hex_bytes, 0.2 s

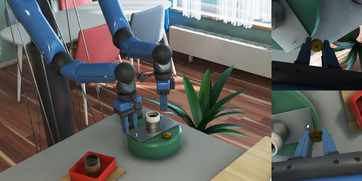R -76 797 1287, 0 100 0, -80 0 -60, 26. L 60 798 1446, -1 100 0, 6 0 100, 27. Base. Camera 912, -3 45 89, 100 7 0

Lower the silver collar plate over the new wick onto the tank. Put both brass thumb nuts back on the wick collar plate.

85B73F84B8047FB7C3FFF75764B7EE8067F882FFEE800800800
